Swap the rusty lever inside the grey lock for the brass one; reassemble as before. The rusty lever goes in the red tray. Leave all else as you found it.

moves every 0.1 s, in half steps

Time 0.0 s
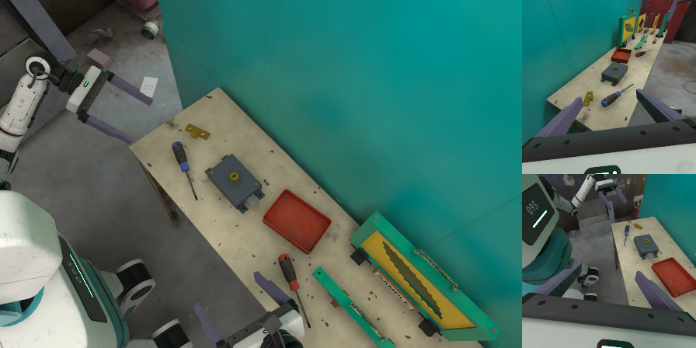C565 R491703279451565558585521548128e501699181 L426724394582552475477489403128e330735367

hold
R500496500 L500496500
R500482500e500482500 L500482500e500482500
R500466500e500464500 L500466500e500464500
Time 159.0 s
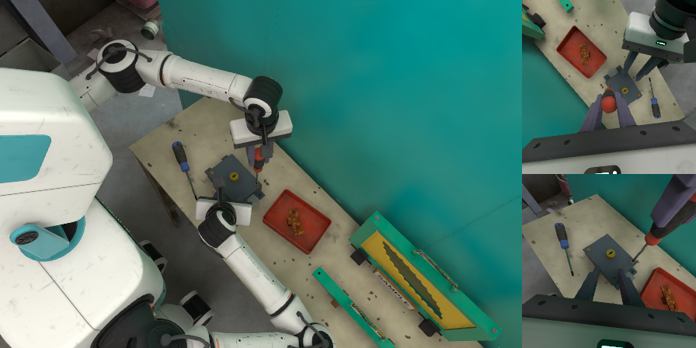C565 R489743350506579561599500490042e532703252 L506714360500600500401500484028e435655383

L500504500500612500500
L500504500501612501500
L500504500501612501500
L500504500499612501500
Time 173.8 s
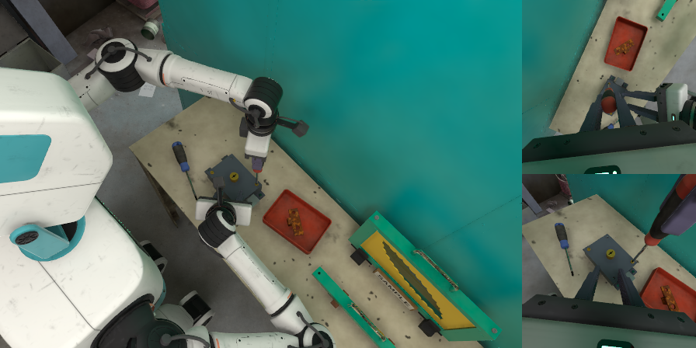C565 R489743350506579561599500490042e532703252 L507714360500600500482500402028e435654383

L500504500500564500500
L500504500500526500500
hold
hold
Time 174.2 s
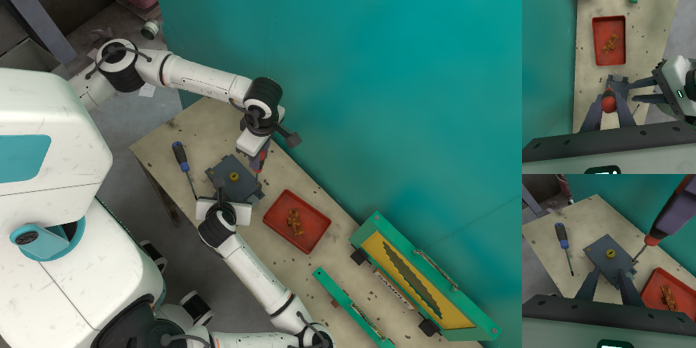C565 R489743350506579561599500490042e532703252 L506714360500600500447500415028e435654383

L501504501500546500500
L500504500500584500500
L500504500500564500500
L500504500500526500500
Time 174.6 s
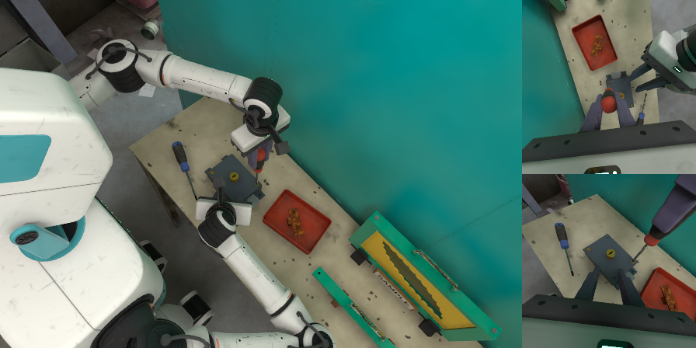C565 R489743350506579561599500490042e532703252 L506714360500600500420500440028e435655383

hold
hold
R509496495500498500500 L500504500500498500500
R522492488503494500500 L500502500500490500500
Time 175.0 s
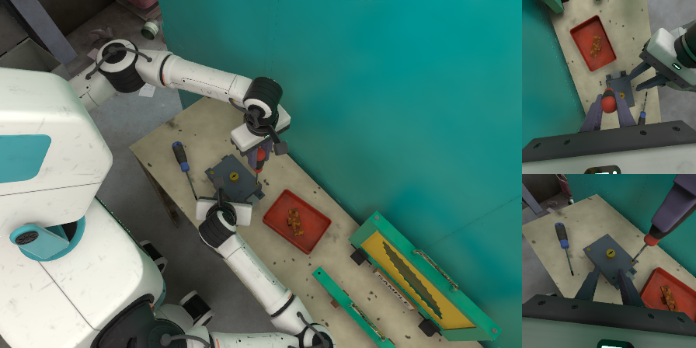C565 R489743350506579561599500490042e533703251 L506714360500600500419500441028e435655383

R539482478508488500500e519456429 L500494500
R554474467510482499500 L500486500
R570468458511478501500 L500482500
R576464453514476501500 L501486499500498500500
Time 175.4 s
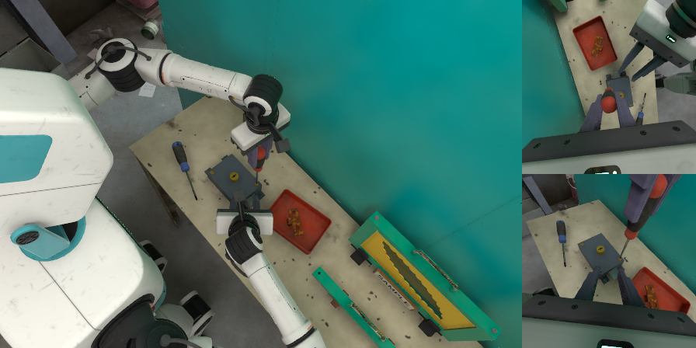C565 R501738343498575567600500503042e536691231 L506712360500600500422500438028e435654383

R581460449514474501500 L503486494496496501500
R581460449514474501500 L503484489493494501500
R571462447516476499500 L505490485487488501500
R558464442514478498500 L507496478483484502500
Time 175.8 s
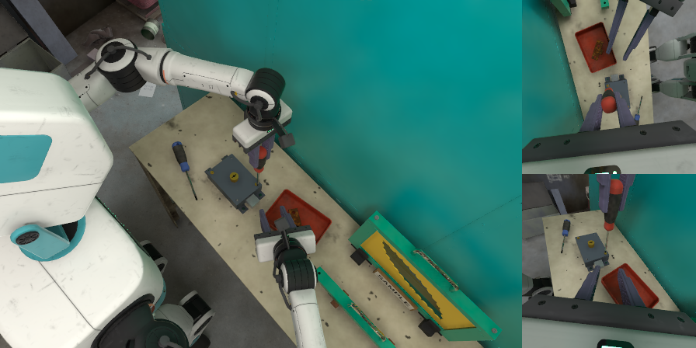C565 R518730331485567573598499521042e530674208 L507709358500600494425496433028e436653382

R550466436513478499500 L508502474479482503500
R543466429511476501500 L510504469477480502500
R540464421513474499500 L512508465474480501500
R540460419516474499500 L512508465473478503500
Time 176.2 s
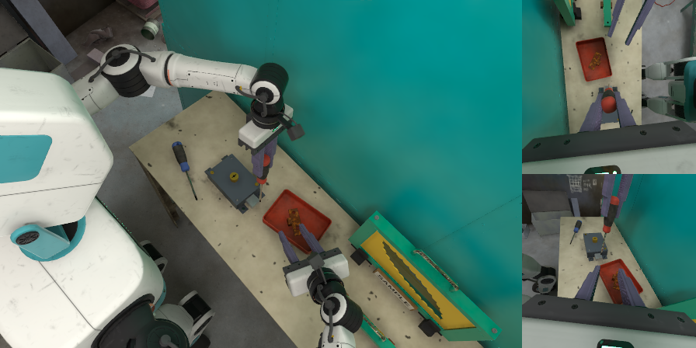C565 R529722315473560575593496537042e522664196 L509710352500597477436482425028e437657382

R537460421514474501500 L513508464473476503500
R532464431514478501500 L515508465473476503500
R523474447511482501500 L515508465473478503500
R513486467506488500500 L513506467473478503500
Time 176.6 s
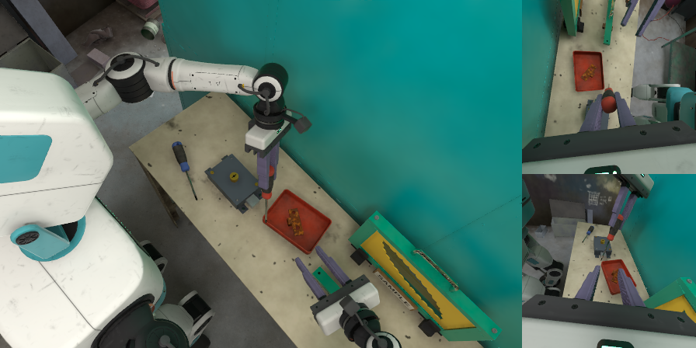C565 R536715301463553576587492549042e517660192 L512711345503592460449467421028e437663382

R505494485 L515506465473476503500
R502498496500498500500 L515506465473476503500
L513506464473476503500
L515506465473476503500
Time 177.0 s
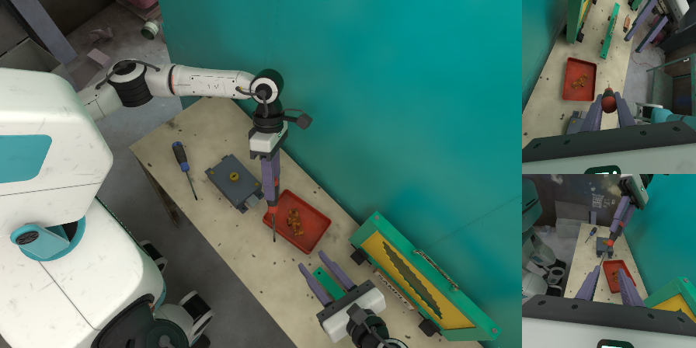C565 R537713298459552575585491552042e517660192 L516713336510580441466447422028e435670384

L514504468472476501500
L516504467472478501500
L516504467473478503500
L516504467473476503500
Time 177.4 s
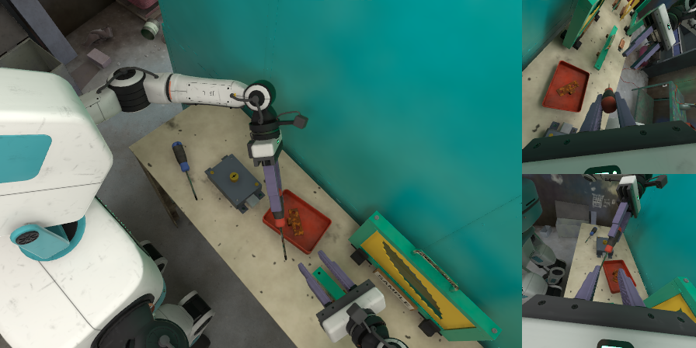C565 R537713298459552575585491552042e517660192 L518714330519569430479433429028e431679386

L516504470473476503500
L517504471473476503500
L517504468473478503500
L516504470472478501500
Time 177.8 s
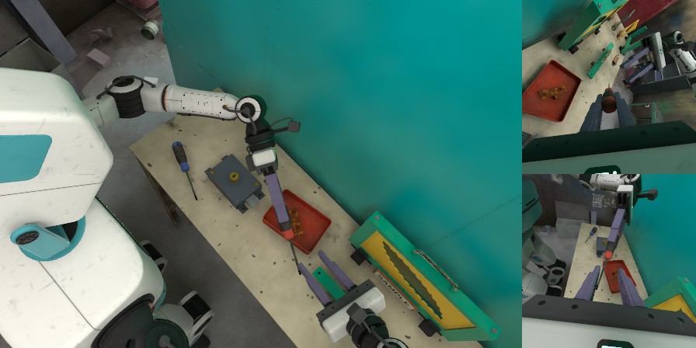C565 R537713298459552575585491552042e517660192 L523715322533552421494418443028e427689387

L517504471472476501500
L517504471473476503500
L516504472476478503500
L514504477477480502500
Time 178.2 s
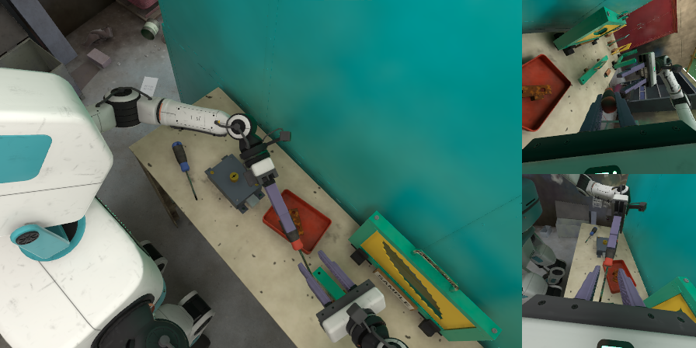C565 R537713298459552575585491552042e517660192 L526716316546537419504408461028e422698386

L509502483483486502500
L506502489490490501500
L505500493494494500500
hold
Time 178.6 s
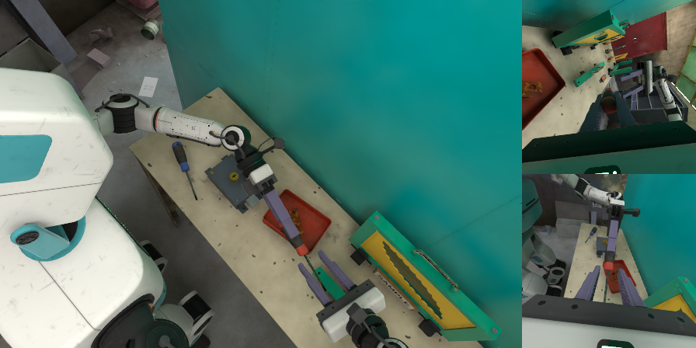C565 R537713298459552575585491552042e517660192 L528717313552530420508405470028e420703385

hold
hold
R497504506
R494510514
R489516521
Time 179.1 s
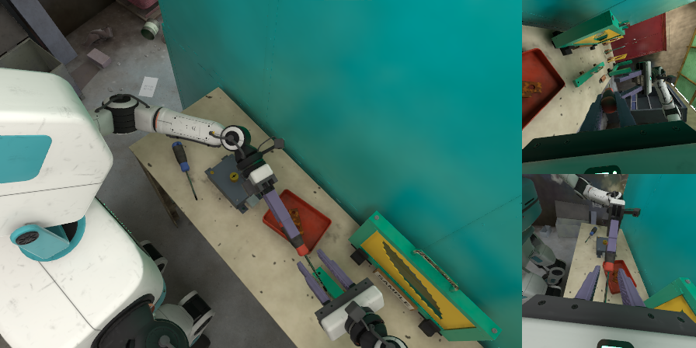C565 R536714300459552575585491552042e518660192 L528716313553529420508405470028e420703385

R487518525
R486518526500498500500
R486516523
R491510517
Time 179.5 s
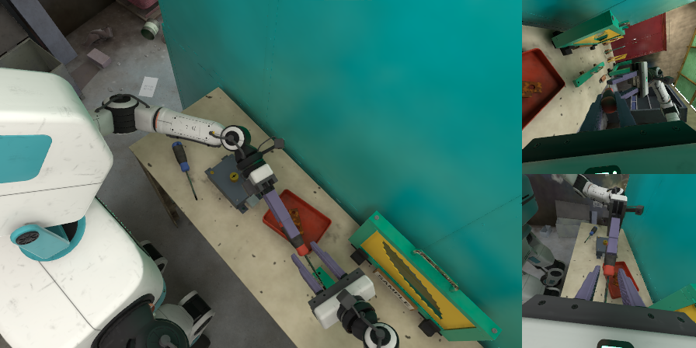C565 R534718304459552575584491553042e520663195 L528716313553529420508405470028e420703385

R495506510
R498504504
hold
hold
